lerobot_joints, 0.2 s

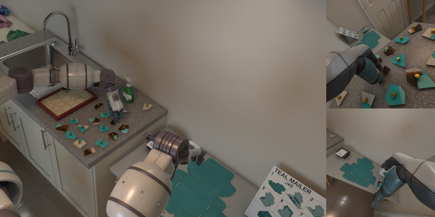R joints 28 105 17 100 101 -73 15, 605 -571 1354, 0 0 -100, 100 0 0, 119, tips 21 -14 152, 30 130 154, 6 130 155. L joints 102 30 -85 61 117 -72 -73, 845 117 941, -1 0 -100, 12 99 0, 0, tips 21 -41 153, 25 -69 155, 9 -54 87. Torso joints 478. Base. Camera -17 -980 2286, 57 49 -66, 71 -70 10
{"right_j1.pos": 28.4, "right_j2.pos": 105.4, "right_j3.pos": 17.5, "right_j4.pos": 100.4, "right_j5.pos": 100.6, "right_j6.pos": -73.1, "right_j7.pos": 15.2, "right_grip.pos": 100, "right_thumb_x.pos": 21.3, "right_thumb_y.pos": -13.6, "right_thumb_z.pos": 151.9, "right_index_x.pos": 29.9, "right_index_y.pos": 129.6, "right_index_z.pos": 153.6, "right_middle_x.pos": 5.8, "right_middle_y.pos": 130.3, "right_middle_z.pos": 154.5, "left_j1.pos": 102.2, "left_j2.pos": 30.2, "left_j3.pos": -84.5, "left_j4.pos": 60.8, "left_j5.pos": 117.0, "left_j6.pos": -72.4, "left_j7.pos": -73.1, "left_grip.pos": 0, "left_thumb_x.pos": 21.2, "left_thumb_y.pos": -41.0, "left_thumb_z.pos": 153.2, "left_index_x.pos": 24.8, "left_index_y.pos": -69.5, "left_index_z.pos": 155.3, "left_middle_x.pos": 8.8, "left_middle_y.pos": -54.4, "left_middle_z.pos": 86.8, "t1.pos": 478.2, "forward.pos": 0.0, "left.pos": 0.0, "turn_left.pos": 0.0}

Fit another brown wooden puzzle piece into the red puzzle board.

{"right_j1.pos": 28.6, "right_j2.pos": 105.3, "right_j3.pos": 17.4, "right_j4.pos": 100.5, "right_j5.pos": 100.6, "right_j6.pos": -73.2, "right_j7.pos": 15.3, "right_grip.pos": 100, "right_thumb_x.pos": 21.2, "right_thumb_y.pos": -13.5, "right_thumb_z.pos": 151.9, "right_index_x.pos": 30.0, "right_index_y.pos": 129.5, "right_index_z.pos": 153.6, "right_middle_x.pos": 5.7, "right_middle_y.pos": 130.2, "right_middle_z.pos": 154.5, "left_j1.pos": 103.2, "left_j2.pos": 31.0, "left_j3.pos": -84.0, "left_j4.pos": 62.2, "left_j5.pos": 116.8, "left_j6.pos": -72.7, "left_j7.pos": -71.0, "left_grip.pos": 0, "left_thumb_x.pos": 21.4, "left_thumb_y.pos": -44.1, "left_thumb_z.pos": 152.5, "left_index_x.pos": 25.1, "left_index_y.pos": -65.0, "left_index_z.pos": 154.8, "left_middle_x.pos": 8.7, "left_middle_y.pos": -54.5, "left_middle_z.pos": 86.2, "t1.pos": 478.3, "forward.pos": -0.1, "left.pos": 0.0, "turn_left.pos": 0.0}
